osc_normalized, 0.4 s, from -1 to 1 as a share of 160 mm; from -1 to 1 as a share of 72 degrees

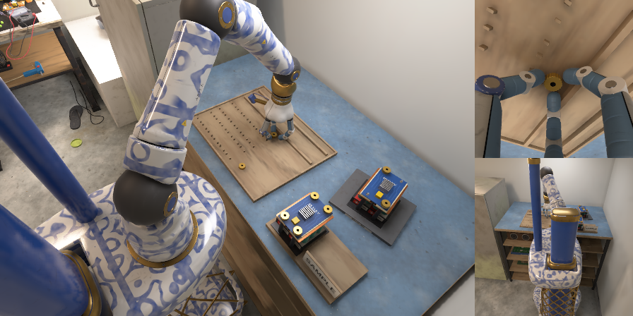R 528 127 873, -1 0 -100, 100 -7 -1, 26, tips 0 -21 145, 18 11 146, -19 11 146. Base. Camera 16 -317 1597, 38 48 -79, 79 -61 2

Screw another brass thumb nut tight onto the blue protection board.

[0.000, 0.000, 0.000, 0.000, 0.000, 0.000, 0.79, 0.000, 0.035, 0.003, -0.027, -0.016, 0.000, 0.026, -0.020, 0.000, 0.000, 0.000, 0.000]
